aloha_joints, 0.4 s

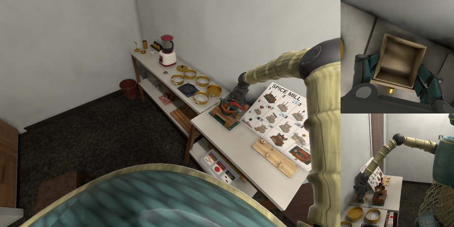R joints 108 -2 14 63 -28 -39 49, 971 -108 27, 16 -7 -98, -39 -92 0, 87. Torso joints 737. Camera 120 33 731, 58 28 -77, 44 -90 0
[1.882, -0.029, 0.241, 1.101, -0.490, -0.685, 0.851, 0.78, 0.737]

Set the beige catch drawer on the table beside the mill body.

[1.938, -0.025, 0.245, 1.133, -0.476, -0.708, 0.847, 0.69, 0.737]
